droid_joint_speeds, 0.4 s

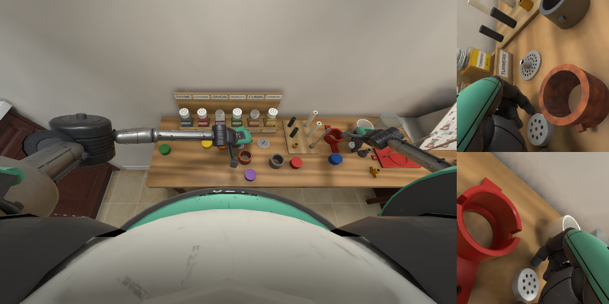R joints 8 65 -36 73 27 -33 45, 412 -583 814, -9 -24 -97, 94 -34 0, 33, tips 15 14 124, 14 79 125, 6 44 74, -10 40 66, -21 39 59. L joints 55 22 -100 86 26 -33 20, 411 -54 814, 26 10 -96, -35 94 0, 32, tips 14 -14 124, 14 -79 125, 6 -44 74, -10 -40 66, -21 -39 60. Torso joints 396. Base. Head 0 63. Camera 65 3 1434, 44 0 -90, 0 -100 0

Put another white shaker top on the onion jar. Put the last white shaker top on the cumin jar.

[-0.01, 0.01, 0.00, 0.01, -0.01, 0.00, 0.01, 0.82, 0.002, 0.030, 0.000, 0.001, -0.033, -0.001, 0.000, 0.000, 0.000, 0.000, 0.000, 0.000, 0.000, 0.000, 0.000, 0.00, 0.01, 0.00, 0.01, 0.00, 0.00, 0.00, 0.83, 0.002, -0.031, 0.001, 0.002, 0.037, 0.001, 0.000, 0.000, 0.000, 0.000, 0.000, 0.000, 0.000, 0.000, 0.000, -0.001, 0.000, 0.000, 0.000, 0.00, 0.00]
